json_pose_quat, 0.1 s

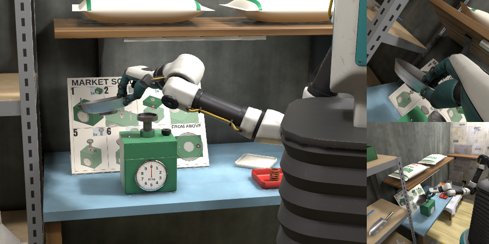R 599 -318 266, 52 -27 -81, 72 -38 58, 0, tips 15 44 123, 24 55 126, 7 54 125, -10 42 56, -22 42 51. Base. Camera 61 1148 620, 24 -94 -26, -97 -25 1
{"arm": {"position": [0.599, -0.318, 0.266], "rotation": [0.262, 0.814, 0.493, 0.159], "gripper": 0.000, "thumb": [0.015, 0.044, 0.123], "index": [0.024, 0.055, 0.126], "middle": [0.007, 0.054, 0.125], "ring": [-0.010, 0.042, 0.056], "little": [-0.022, 0.042, 0.051]}, "base": [0.000, 0.000, 0.000]}

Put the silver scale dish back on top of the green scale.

{"arm": {"position": [0.558, -0.341, 0.284], "rotation": [0.265, 0.814, 0.492, 0.160], "thumb": [0.023, 0.089, 0.089], "index": [0.017, 0.027, 0.110], "middle": [0.004, 0.030, 0.108], "ring": [-0.011, 0.042, 0.057], "little": [-0.021, 0.041, 0.052]}}
